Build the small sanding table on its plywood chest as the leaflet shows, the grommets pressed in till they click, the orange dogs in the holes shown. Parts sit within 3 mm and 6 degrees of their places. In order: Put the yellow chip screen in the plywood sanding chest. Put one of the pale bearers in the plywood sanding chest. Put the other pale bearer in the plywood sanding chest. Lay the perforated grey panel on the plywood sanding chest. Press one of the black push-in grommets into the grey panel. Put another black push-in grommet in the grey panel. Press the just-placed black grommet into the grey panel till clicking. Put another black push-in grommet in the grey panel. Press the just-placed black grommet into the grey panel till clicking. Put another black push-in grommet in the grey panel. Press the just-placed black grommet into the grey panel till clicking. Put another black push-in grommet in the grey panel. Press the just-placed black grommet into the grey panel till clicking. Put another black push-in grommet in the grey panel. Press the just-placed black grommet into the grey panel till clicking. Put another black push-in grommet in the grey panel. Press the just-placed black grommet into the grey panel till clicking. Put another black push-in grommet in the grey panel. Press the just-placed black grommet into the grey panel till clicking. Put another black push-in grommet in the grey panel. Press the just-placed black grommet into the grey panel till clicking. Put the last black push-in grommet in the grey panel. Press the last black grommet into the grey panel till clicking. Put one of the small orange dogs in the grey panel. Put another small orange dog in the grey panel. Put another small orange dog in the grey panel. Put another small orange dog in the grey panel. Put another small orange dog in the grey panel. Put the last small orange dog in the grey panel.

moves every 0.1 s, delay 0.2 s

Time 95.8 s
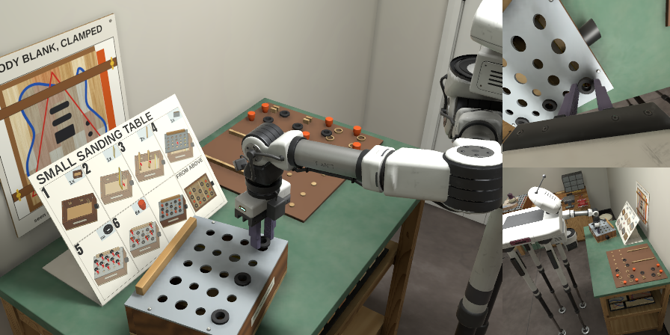C534 R506697476499600501571500571029e583624430

R500505500
R499504500
R500503500
R500501500
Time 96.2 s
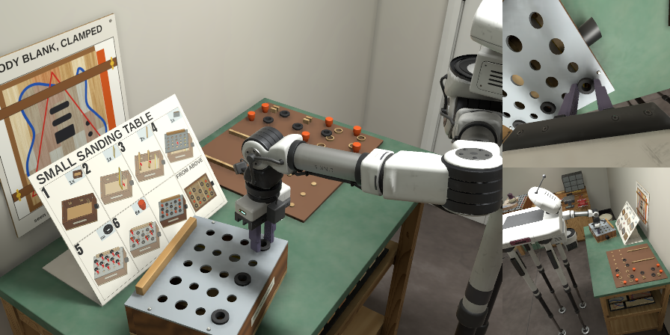C534 R506699476499600501571500571029e583625430

hold
hold
R500501500500500499510
R500501500500500499508
hold
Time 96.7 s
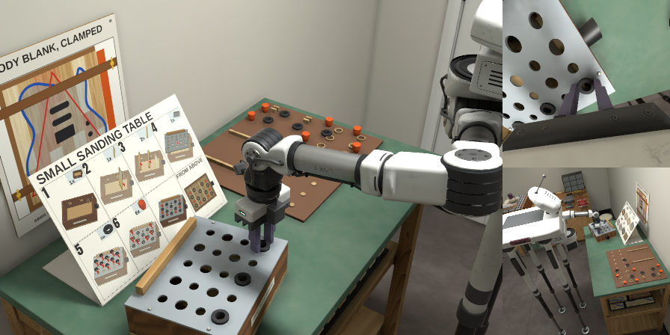C534 R506699476500600501571500571029e583625430

hold
R500498500
R500495500
R500494500500500500482
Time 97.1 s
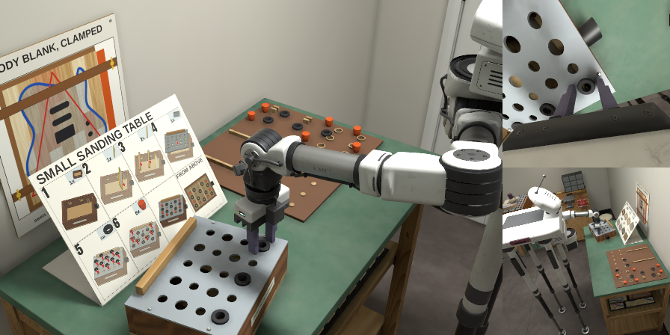C534 R506699476500600501571499571037e583625430

hold
hold
hold
R500502500
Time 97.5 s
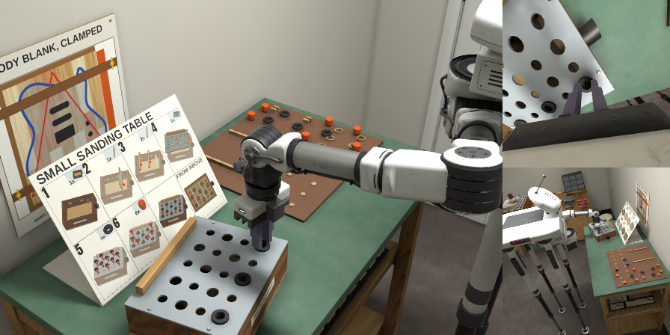C534 R506698476500600501571500571019e583625430

R500506500
R500509500
R500512500
R500514500500500500500
hold
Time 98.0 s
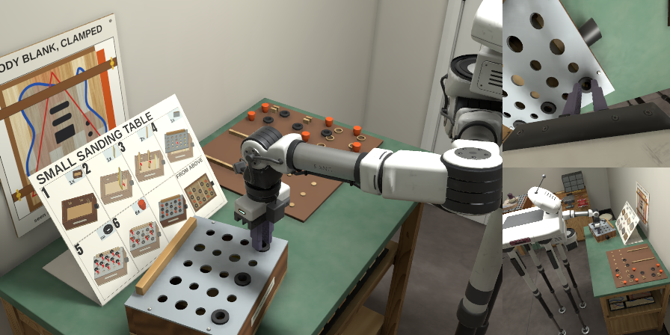C534 R506699476500600501571500571019e583625430

R500509500
R500501500
R500497500
hold
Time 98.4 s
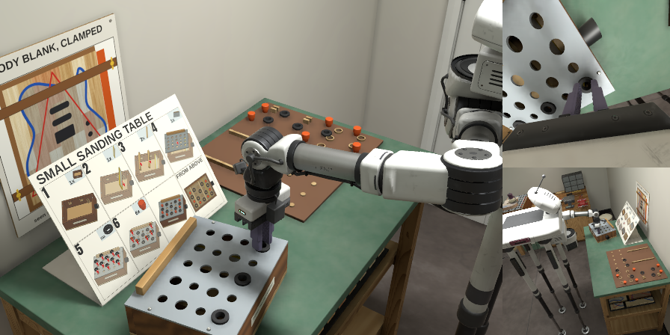C534 R506699476500600501571500571019e583625430

R501497500
R500499500
hold
R500497501
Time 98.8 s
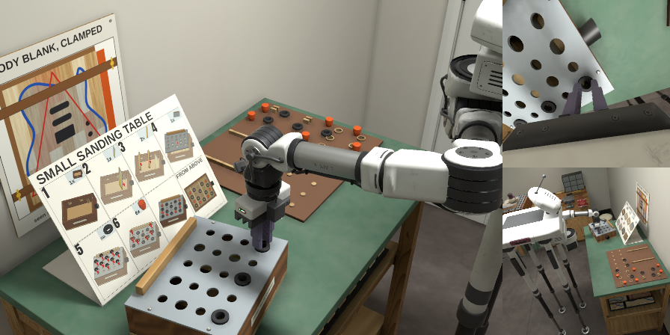C534 R506698476500600501571500571019e583625430

R501492502
R502491508500500500524
R504495519
R507499533
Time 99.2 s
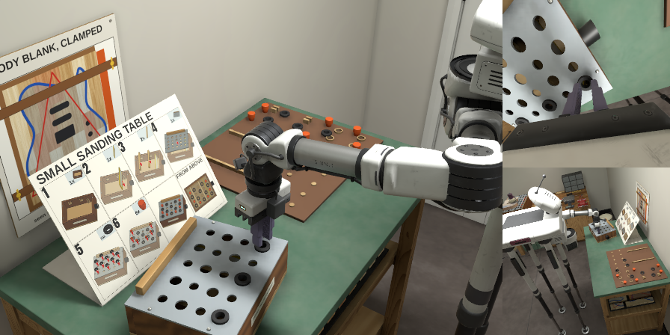C534 R506695478500600501571500571019e583623431

R510502544
R511504550
R512507552
R512508553
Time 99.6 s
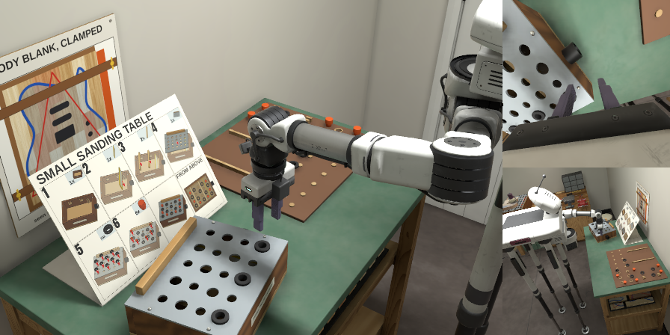C534 R511696497500600500571500571043e576621434

R512509553
R512509553
R512508553
R512508552e466506527
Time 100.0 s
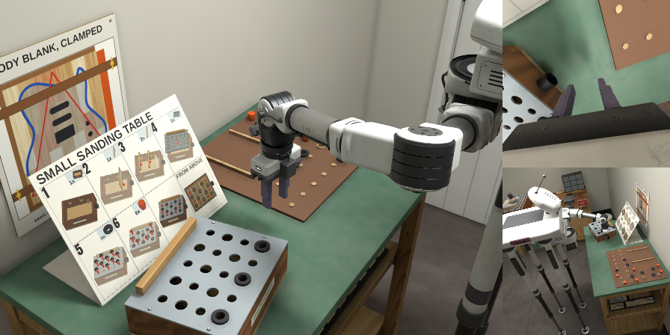C534 R516700520500600500571500571043e562621442

R512509552
R512509552
R511508553
R511508553
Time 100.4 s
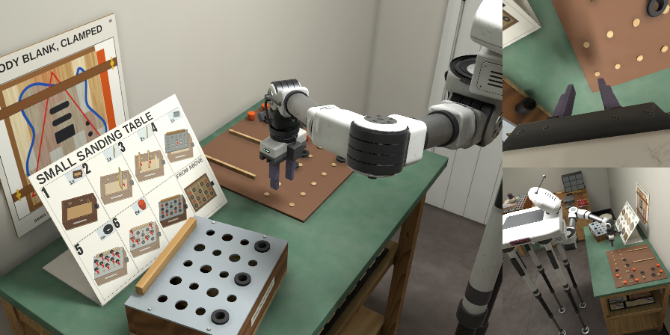C534 R520703539500600500571500571043e547623456

R512509552
R513509552
R512508552
R511507545
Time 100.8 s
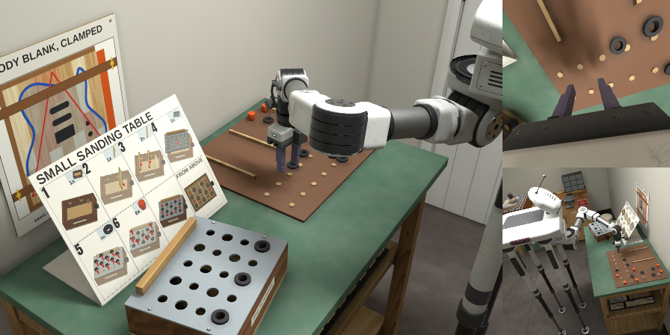C534 R525707562500600500571500571043e534626475

R508507535
R505506523
R502505511
R500504503
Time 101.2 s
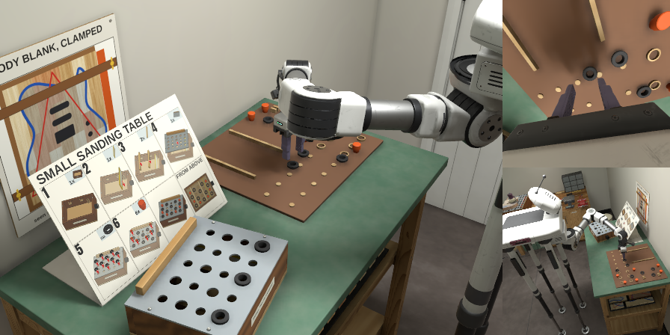C534 R529710578500600500571500571043e528628490

hold
hold
hold
hold
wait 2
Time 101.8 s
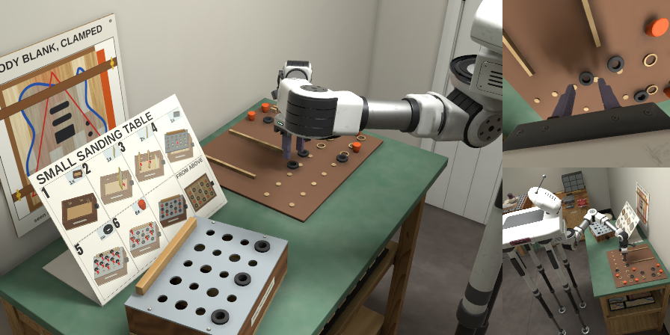C534 R529711578500600500571500571043e528629491

hold
R500504500
R500508500
R500514500
R500518500
R500516500
R500511499e499509498
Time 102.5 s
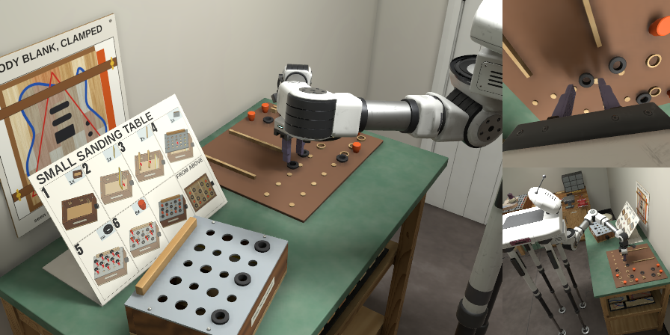C534 R529715578500600500571500571043e527632491

hold
hold
R500500500
R500500501500500500460
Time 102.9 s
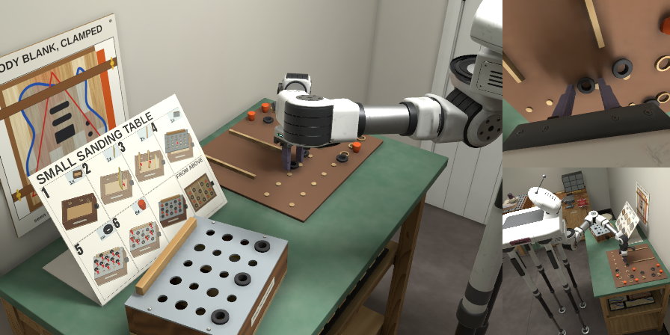C534 R529719578500600500571499571043e527634491

R500500500500500500460
R500500500500500500460
R500500500500500500462
hold
hold
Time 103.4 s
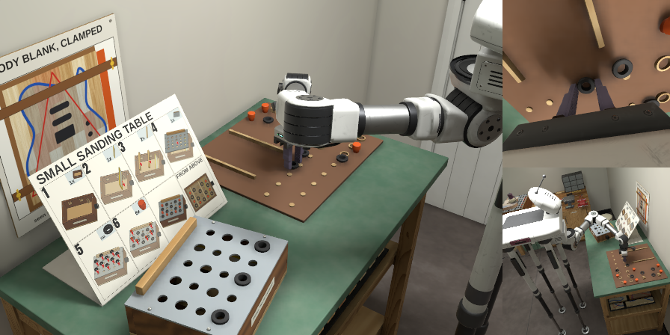C534 R529719578500600500571499571031e527634491

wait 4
R500494499
R499488497
R495485487500499500500
R491486475500498500500
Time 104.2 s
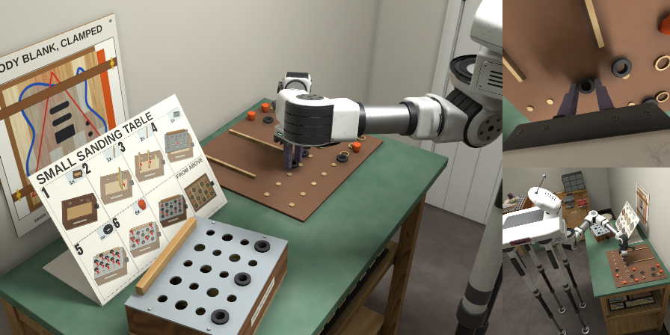C534 R529717577500600500571500571031e527633490

R486487462500497500500
R483487453500496500500
R482487448500496500500
R482488448500496500500
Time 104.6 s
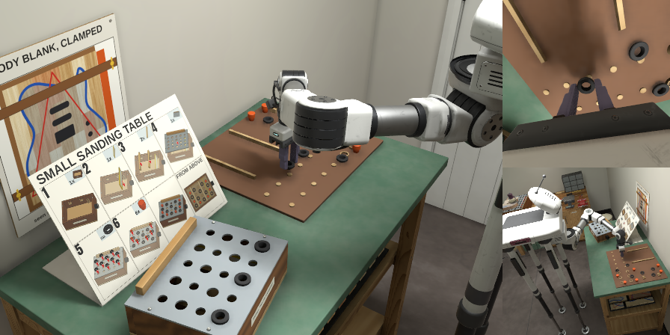C534 R522710560500600501567499574031e533628476

R482488448500496500500
R482488448499496499500
R481488448499496499500
R481487449500496500500
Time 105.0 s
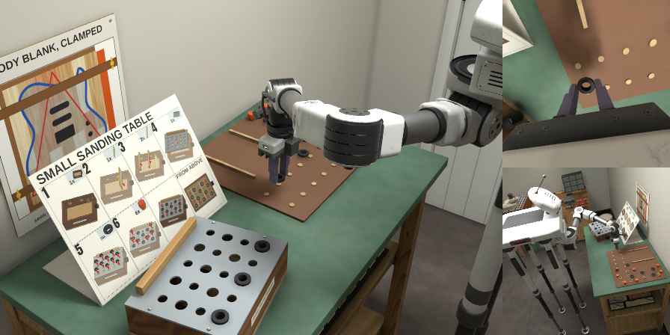C534 R516705540500600501563499578031e546624457

R482487448500496500500
R482488448499496500500
R481488448499495500500
R482488449500495500500e525500481
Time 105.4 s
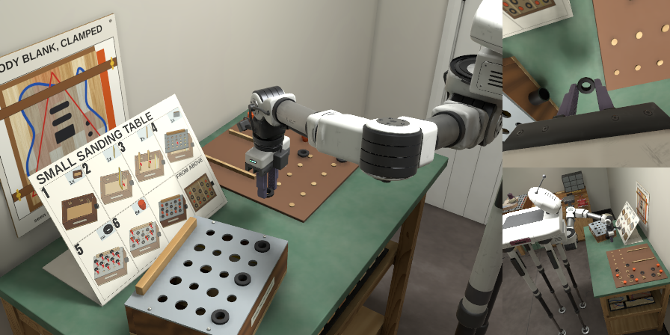C534 R507699515500600501558499582031e558621445

R482488449500496500500e523502483
R482489448500496500500
R481492448499496500500
R481494448499496500500
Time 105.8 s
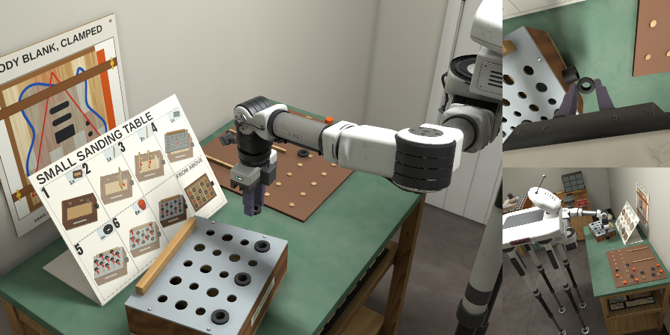C534 R499694493500600501552499585031e569621438

R481497448500496500500
R482498447500495500500
R482499447500495500500
R481500448499496501500
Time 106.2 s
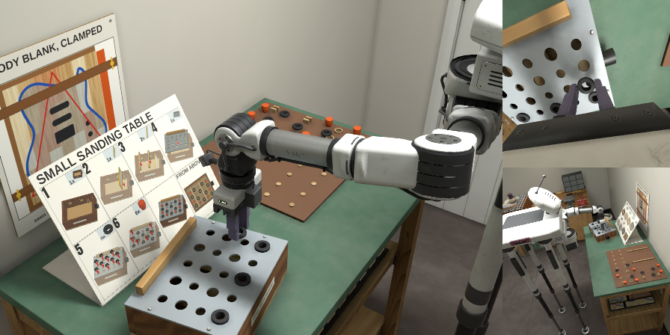C534 R491693470500600501546499589031e573623435

R481500449499496501500
R483500453500496500500
R487503463500497500500
R491507476
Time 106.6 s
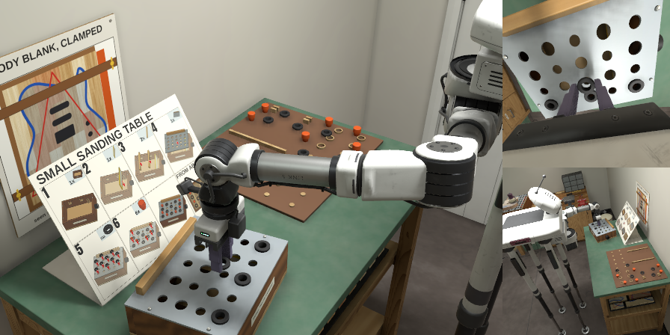C534 R484693451500600501542499591031e573626435

R495507488499499500500
R498506496
hold
R500501501
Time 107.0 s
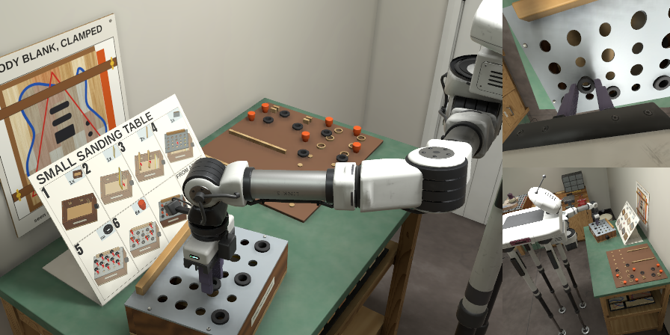C534 R482696444500600501540499592031e571628435

hold
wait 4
R500502500
R500505499
R500506499
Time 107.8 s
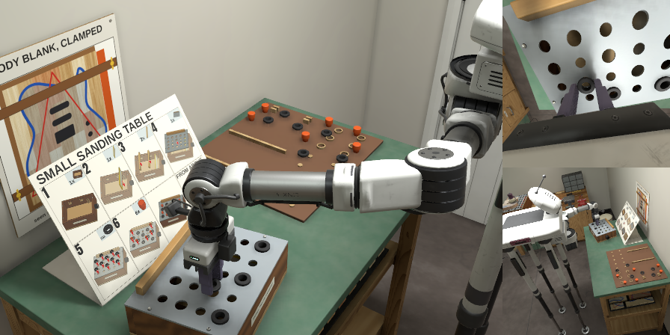C534 R482696445500600501540499592031e571628435

R500506499
R500505500
R500505500
hold
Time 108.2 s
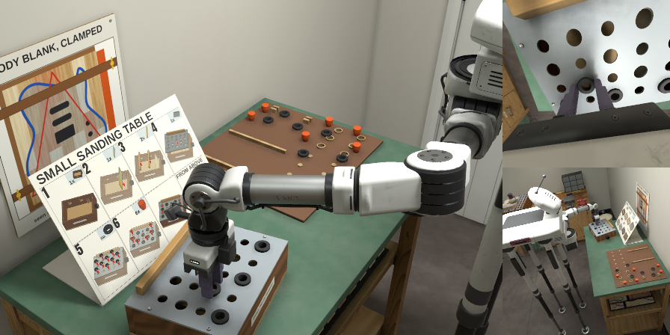C534 R482699444500600501540499592031e571629435

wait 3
R500501500500500500510
R500501500500500500506
hold
hold
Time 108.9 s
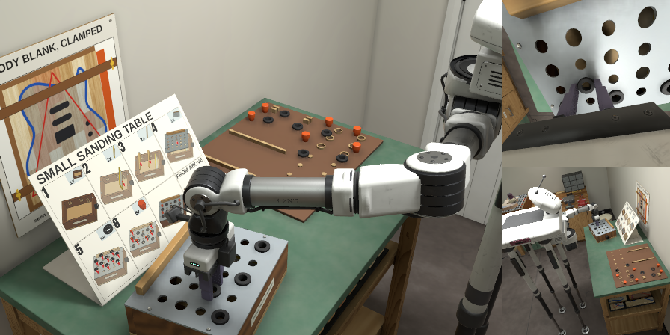C534 R482699444500600501540499592031e571630435

R500498500
R500495500
R500494500500500500482
hold
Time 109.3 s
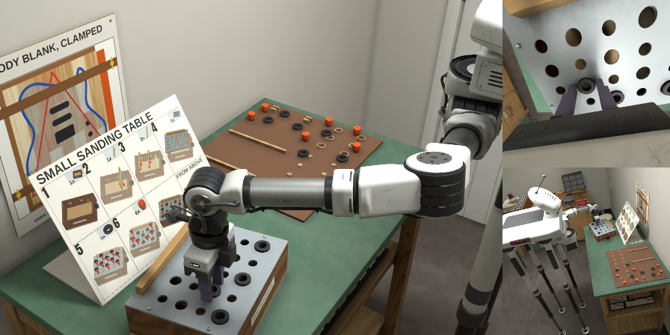C534 R482699444500600501540499592037e571629435

hold
hold
R500502500
R500506500
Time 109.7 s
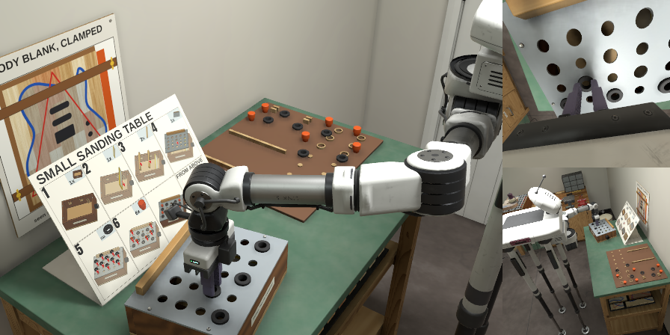C534 R482698444500600501540499592019e571629435

R500509500
R500512500
R500514500
hold
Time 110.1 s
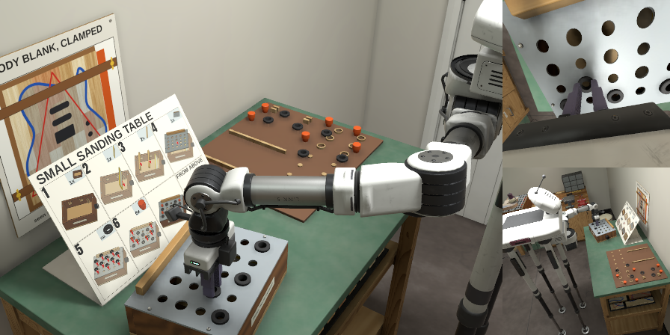C534 R482699444499600501540500592019e571630435

R500509500
R500501500
R500497500
R500496500
hold
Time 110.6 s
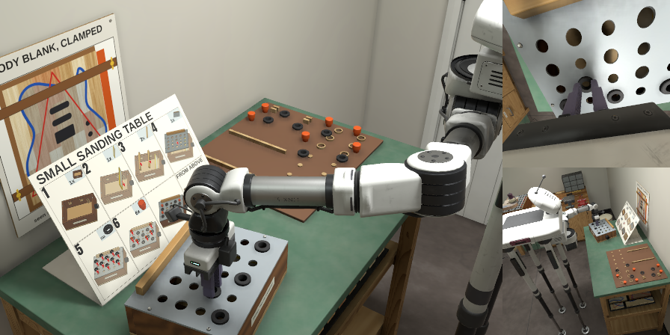C534 R482699444500600501540499592019e571629435

hold
hold
R500495502
R502490505500500500524
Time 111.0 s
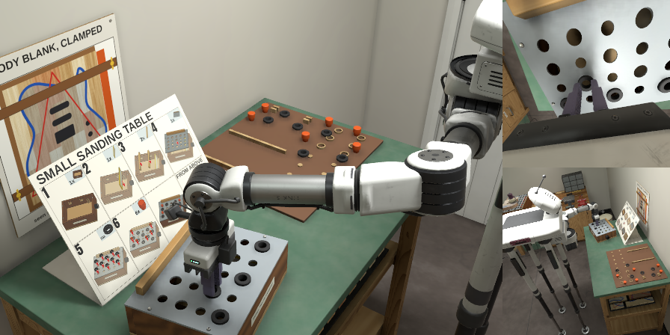C534 R482698444500600501540499592019e571629435

R506491515
R510496527
R514499539
R518500547
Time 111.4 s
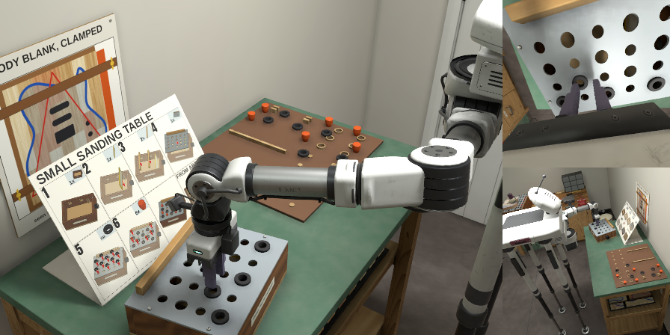C534 R485695453500600501540499592043e573626435

R520501552500500500500
R520502553
R519502553
R519502552
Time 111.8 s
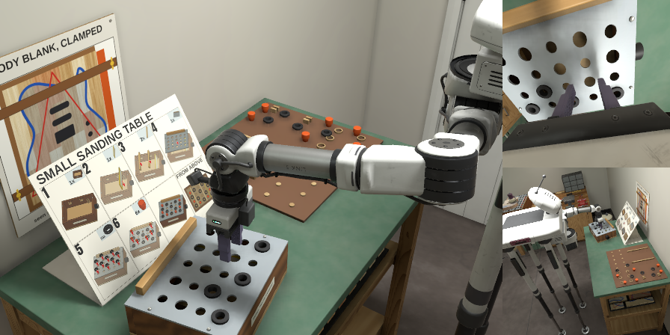C534 R493695475500600500540500592043e574623435

R520502552
R520503552
R519505552e483500510
R519507552
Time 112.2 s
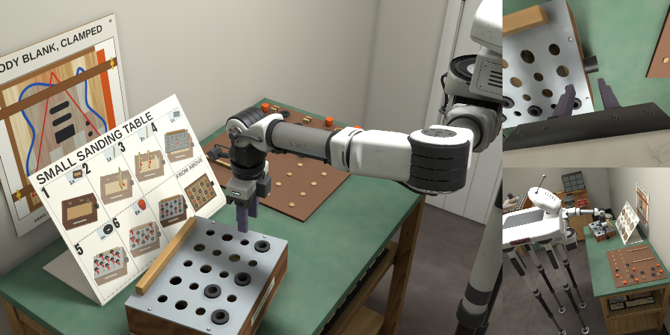C534 R502696497500600500540500592043e569620438

R520507553
R520507552
R519507552
R519508552
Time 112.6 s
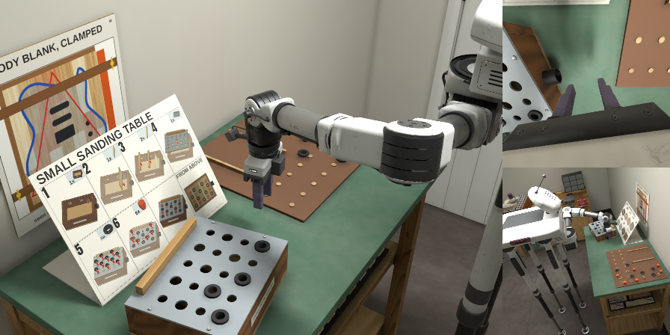C534 R510699520500600500540500592043e560620445

R520507552
R520507552
R520507552
R519507553
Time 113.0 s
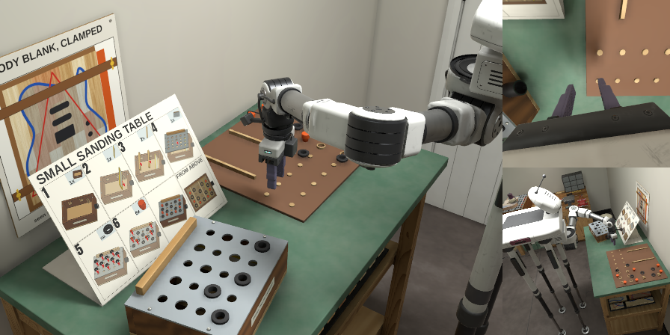C534 R517702540501600500540500592043e547620457

R519507553e472508541
R520507552
R520507552
R520507552
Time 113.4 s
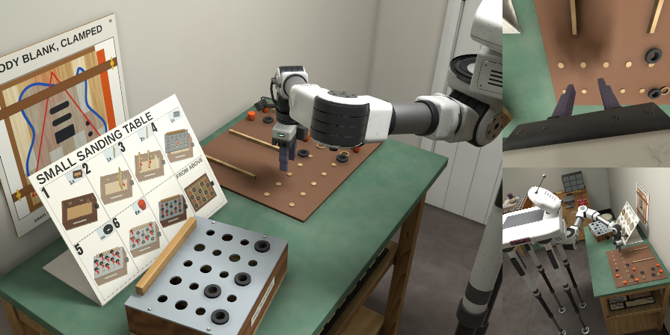C534 R526705562501600500540500592043e535622475

R519507552
R519507550
R516506541
R512506530
